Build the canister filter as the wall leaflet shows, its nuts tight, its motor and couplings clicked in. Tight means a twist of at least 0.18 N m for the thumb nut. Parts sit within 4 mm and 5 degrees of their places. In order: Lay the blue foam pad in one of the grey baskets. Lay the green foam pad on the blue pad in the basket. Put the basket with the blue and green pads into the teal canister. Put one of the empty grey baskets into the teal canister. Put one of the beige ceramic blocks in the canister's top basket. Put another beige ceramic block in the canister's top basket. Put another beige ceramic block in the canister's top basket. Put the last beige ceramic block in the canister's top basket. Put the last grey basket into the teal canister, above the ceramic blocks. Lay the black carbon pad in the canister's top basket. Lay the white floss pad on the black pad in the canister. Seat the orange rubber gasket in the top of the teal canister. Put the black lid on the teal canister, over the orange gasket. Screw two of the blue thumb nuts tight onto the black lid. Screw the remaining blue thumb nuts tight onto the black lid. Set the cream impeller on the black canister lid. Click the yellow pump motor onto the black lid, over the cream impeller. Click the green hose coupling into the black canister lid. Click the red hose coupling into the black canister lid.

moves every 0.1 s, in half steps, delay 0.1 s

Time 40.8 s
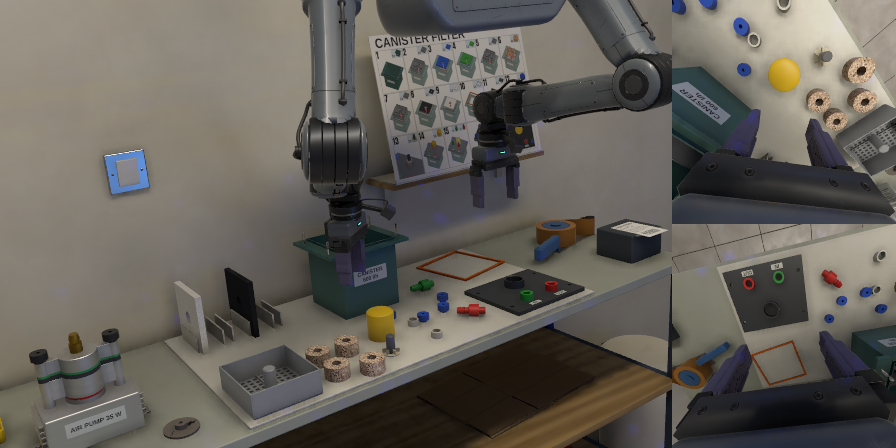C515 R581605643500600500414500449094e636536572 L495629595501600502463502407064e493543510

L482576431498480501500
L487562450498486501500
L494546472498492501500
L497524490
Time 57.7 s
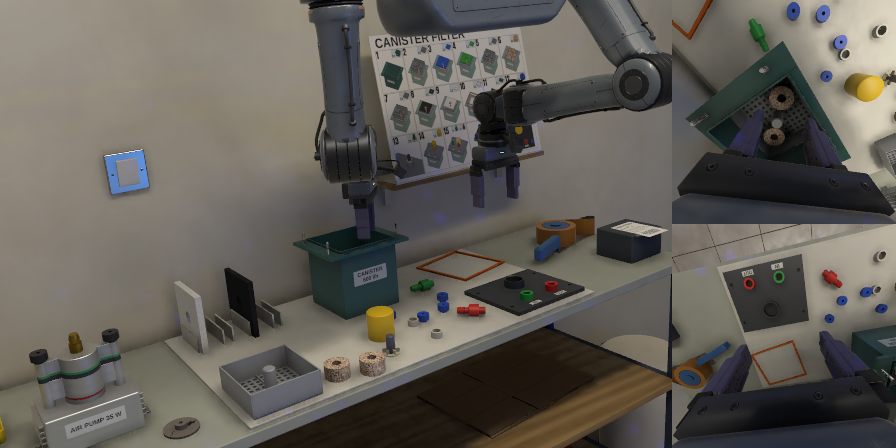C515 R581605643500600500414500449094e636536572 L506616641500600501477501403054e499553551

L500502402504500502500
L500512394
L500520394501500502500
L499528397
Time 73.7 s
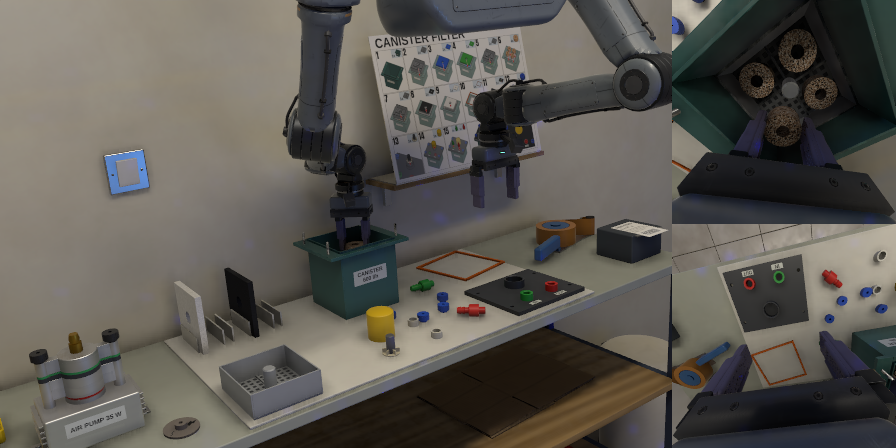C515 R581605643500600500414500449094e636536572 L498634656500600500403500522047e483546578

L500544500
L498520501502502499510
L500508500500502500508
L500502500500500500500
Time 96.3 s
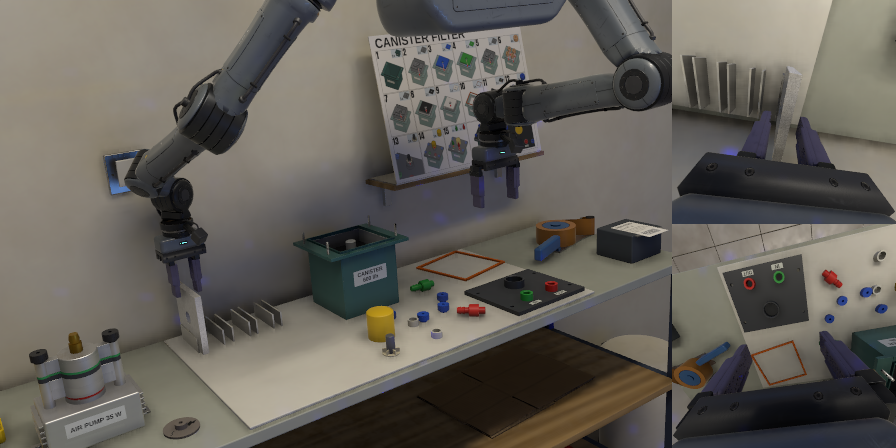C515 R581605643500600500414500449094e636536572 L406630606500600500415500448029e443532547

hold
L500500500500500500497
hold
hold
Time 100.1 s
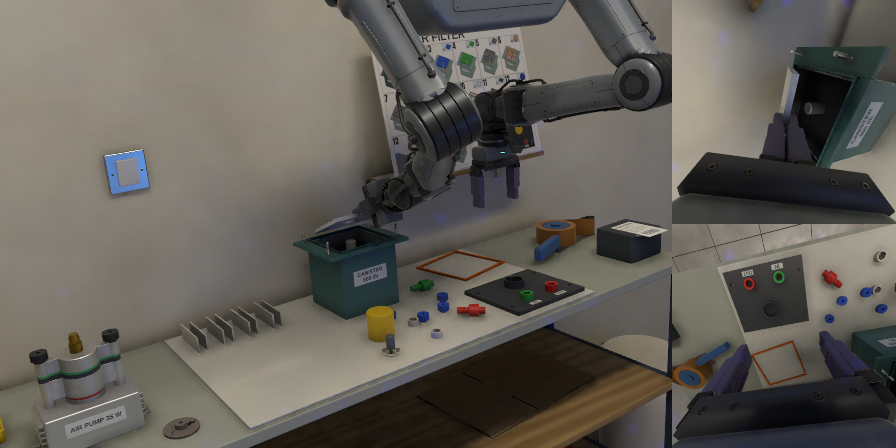C515 R581605643500600500414500449094e636536572 L502603636452541578522591465007e535538516

L500514497
L500522497
L500530500
L500536500
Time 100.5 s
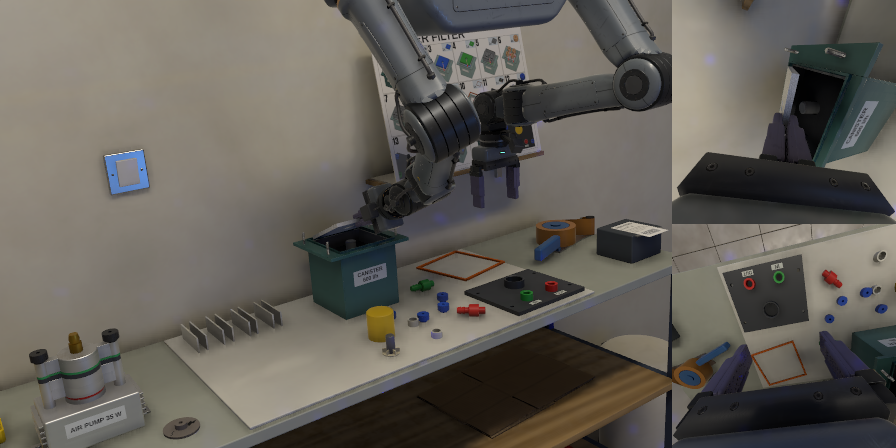C515 R581605643500600500414500449094e636536572 L502608636452541578522591465007e534539518

L500536500
L500530500
L500524500497500500509e487510510
L500514500e486508505
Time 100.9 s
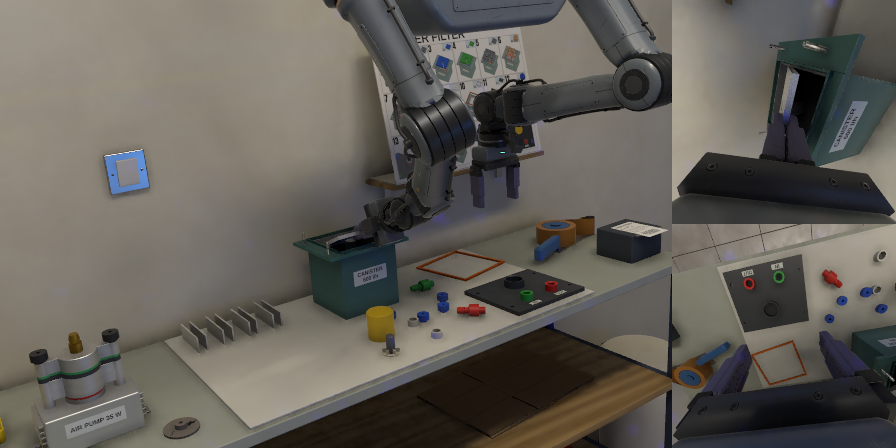C515 R581605643500600500414500449094e636536572 L502615636452542577522591465007e533541521

L500504500500500500500
hold
hold
hold
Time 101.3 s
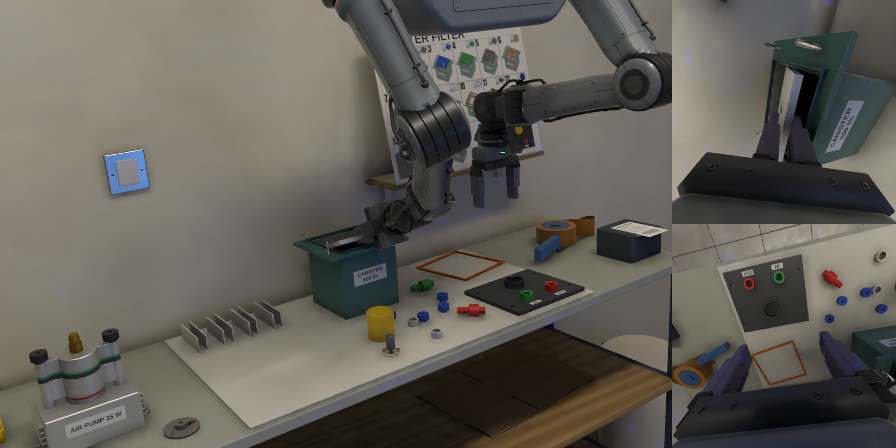C515 R581605643500600500414500449094e636536572 L502616636452541577522591465016e532541521

hold
hold
R500520513500482500460 L507496487
R498542527502462499460 L515492473498500501500
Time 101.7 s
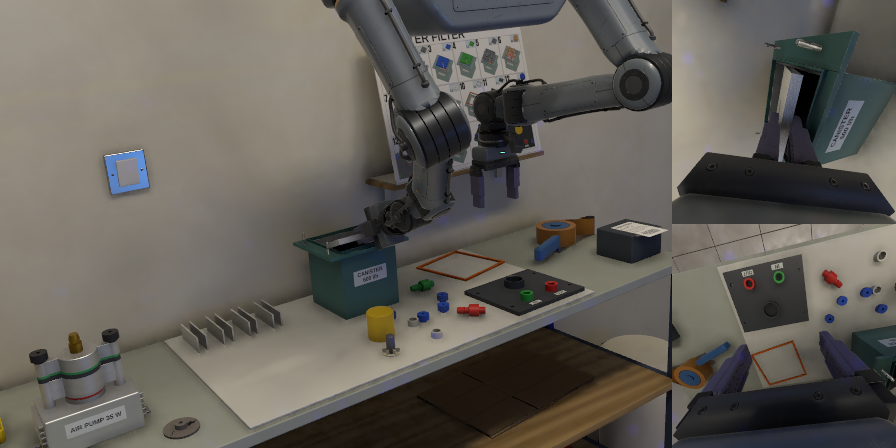C515 R581607644500600500417500444094e634537572 L503615635452542577522591465016e532541520

R497554535500448497460 L514490459492502503500
R500558543500440497500 L509488453484506505500
R497560542502438499460 L485492454468510507500
R497558542502438499460 L462494461453516511500
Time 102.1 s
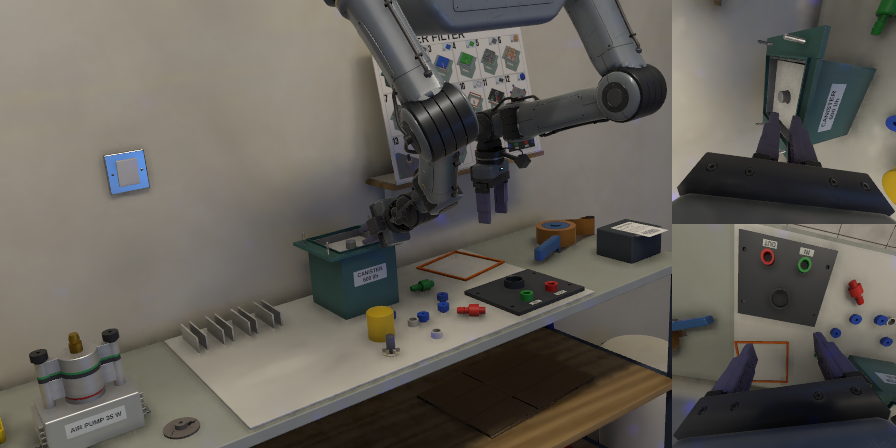C515 R581618652502600501444502417071e631541578 L504613626453548574518587455016e533537514

R498554547500438497466 L452494464449522512500
R497552545499438498500 L448496462444526510500
R497552542498438501500 L447496457445530507500
R498552544498438501500 L448492454447532503500
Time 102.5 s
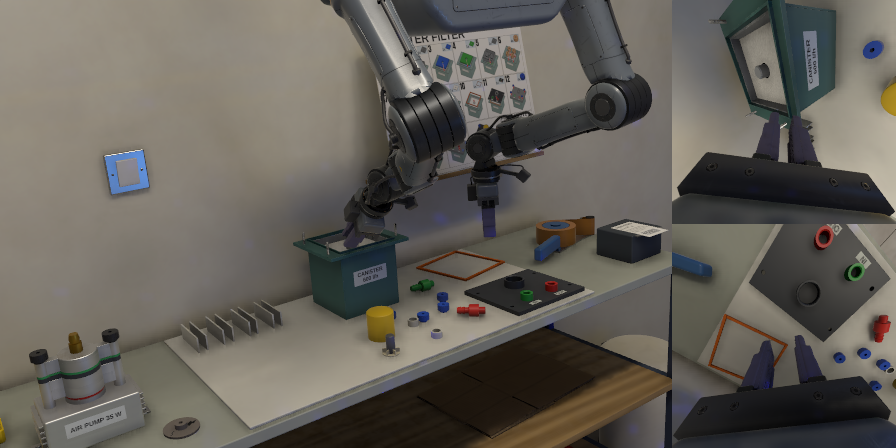C515 R580631662502600502489502401030e630546591 L494612618460572558500563422016e528536507

R501552544500438500500 L448492452448536502500e444512490
R501550544498438501500 L449492453450538498500e432516494
R500550543498438501500 L447492450451540495500
R497550542498440501500 L447492450454542492500
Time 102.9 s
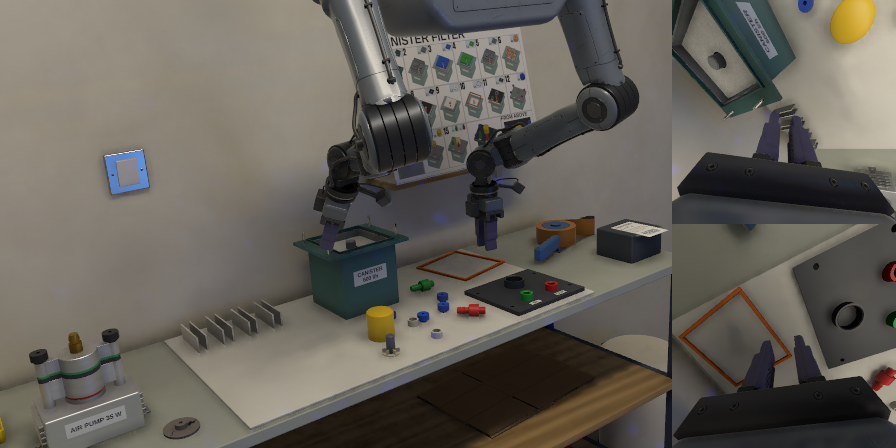C515 R580642672501600501537501407030e631549608 L482610607474590535475529408016e516538504

R498548534497450502500 L446490449456544488500
R501544524497464502500 L443486445459544486500
R503526513500482500500 L440486438465544484500
L443488435472542483500
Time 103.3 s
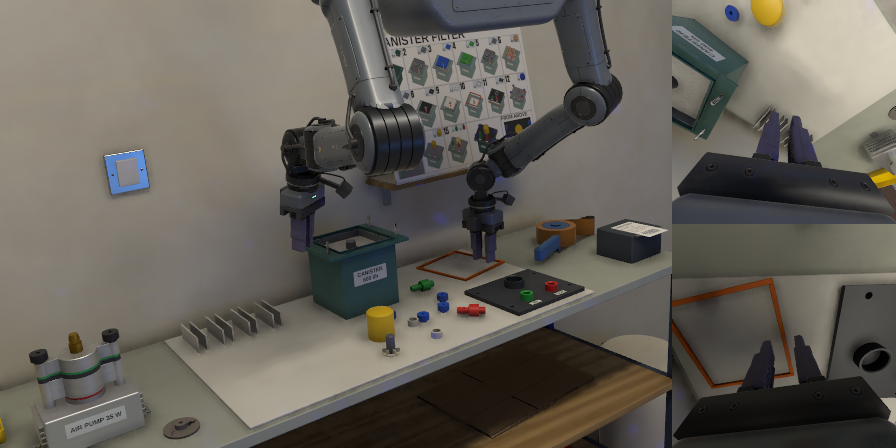C515 R580653679500600500567500425030e630548626 L467607593492599508442502418016e520542512

R500500500500500500500 L456490448482530486500
L466492466491516492500
L481496485
hold
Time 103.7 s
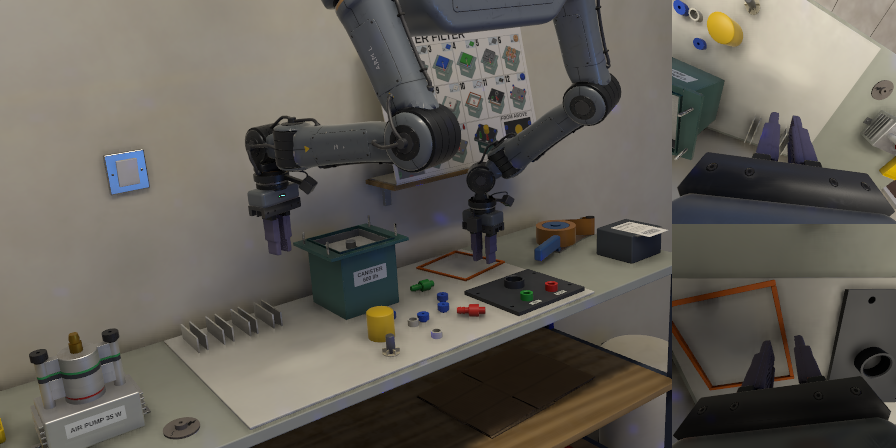C515 R580653679500600500567500426030e630548626 L460605585500600501430501428016e528544525

hold
hold
R500512500
R502526499
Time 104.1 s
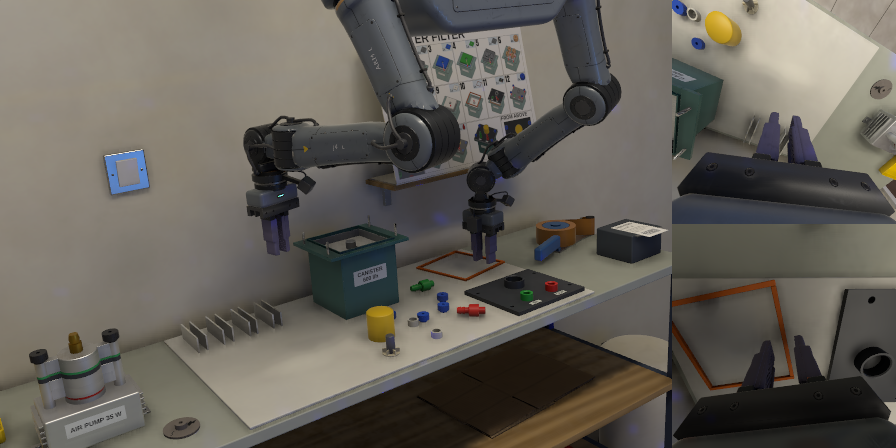C515 R580653679500600500567500425030e630548626 L460605585500600501431500428016e528544524

R500530500
R500530500
R500518500
hold
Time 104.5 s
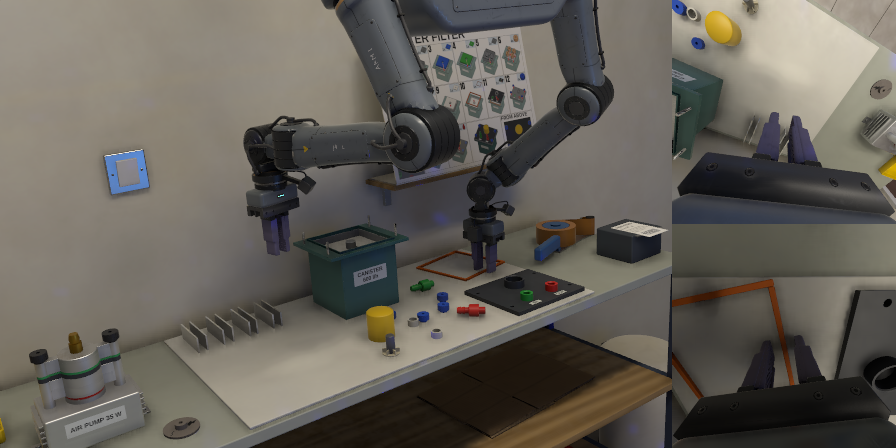C515 R580660679500600500567500425030e627548628 L460605585500600501431500428016e528544524

R502500499
R502500499500500500470
hold
R500500500
hold
